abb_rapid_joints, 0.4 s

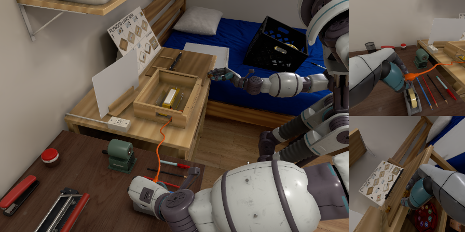R joints -11 13 -10 121 92 26 4, 498 -204 9, 89 45 -5, 45 -89 -3, 18, tips 22 30 153, 23 84 155, 9 54 93. L joints 66 97 -76 88 165 -34 -49, 542 663 93, 7 -53 -84, -100 -4 -6, 10, tips 22 -35 153, 24 -75 155, 9 -56 78. Torso joints 477. Base. Camera 379 1039 764, 20 -72 -66, -95 -30 4
T_ROB_R: MoveAbsJ [-11.0,13.2,-10.5,121.3,92.3,26.1,4.2], vmax, fine, tool0;
T_ROB_R: g_MoveTo 18.4;
T_ROB_R: Set_thumb [21.7,30.4,153.3];
T_ROB_R: Set_index [22.6,84.4,154.6];
T_ROB_R: Set_middle [8.9,53.9,93.1];
T_ROB_L: MoveAbsJ [65.5,96.6,-76.4,87.5,164.9,-34.0,-49.5], vmax, fine, tool0;
T_ROB_L: g_MoveTo 10.2;
T_ROB_L: Set_thumb [22.0,-34.7,153.0];
T_ROB_L: Set_index [24.3,-75.0,154.7];
T_ROB_L: Set_middle [8.8,-55.7,78.3];
Set_torso [476.6];
Set_base [0.0,0.0,0.0];

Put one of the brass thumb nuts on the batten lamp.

T_ROB_R: MoveAbsJ [-10.8,13.2,-10.5,120.9,92.2,26.0,4.6], vmax, fine, tool0;
T_ROB_R: g_MoveTo 7.8;
T_ROB_R: Set_thumb [21.7,39.6,153.3];
T_ROB_R: Set_index [23.8,76.9,155.3];
T_ROB_R: Set_middle [8.5,54.0,92.3];
T_ROB_L: MoveAbsJ [65.5,96.5,-76.3,87.4,164.8,-34.1,-49.4], vmax, fine, tool0;
T_ROB_L: g_MoveTo 0.0;
T_ROB_L: Set_thumb [23.6,-56.7,146.5];
T_ROB_L: Set_index [27.6,-52.8,146.3];
T_ROB_L: Set_middle [8.8,-55.2,78.8];
